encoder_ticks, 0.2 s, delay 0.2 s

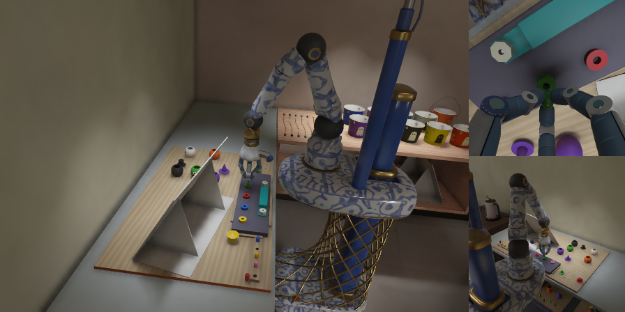R joints -45 23 -35 139 31 26 -47, 351 71 86, -1 1 -100, 86 50 0, 8, tips 0 -11 147, 11 6 146, -11 7 146. Torso joints 556. Base. Camera 309 1219 787, 8 -88 -47, -99 -12 6
1533,2307,1650,3624,2404,2348,1518,8,0,-11,147,11,6,146,-11,7,146,556,0,0,2048

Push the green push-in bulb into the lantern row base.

1543,2313,1659,3624,2413,2343,1509,0,0,-2,142,1,0,140,0,-1,139,556,0,0,2048
